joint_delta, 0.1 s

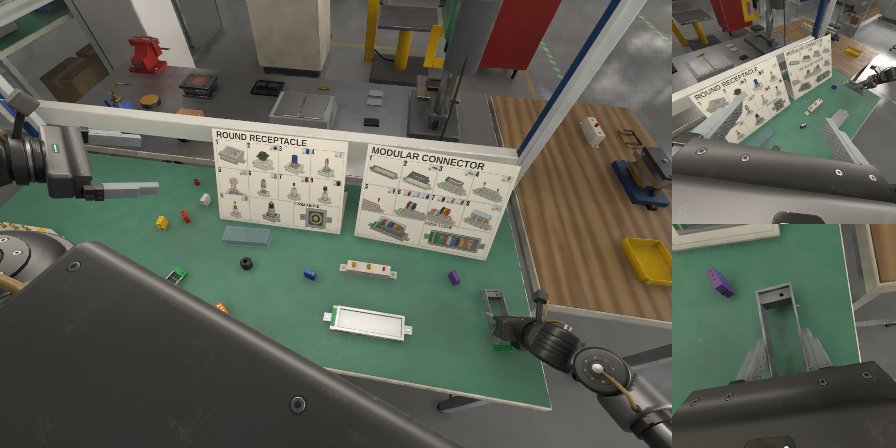R joints 27 36 -59 84 -24 -35 -118, 546 -236 44, 51 22 -83, 40 -92 0, 47. L joints 69 130 -90 131 -12 23 -113, 307 508 474, 77 -41 -49, -53 -84 -13, 110. Torso joints 940. Base. Head 27 54. Camera 116 33 826, 52 27 -81, 45 -89 0

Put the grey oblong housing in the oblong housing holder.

R506512509533473482524490
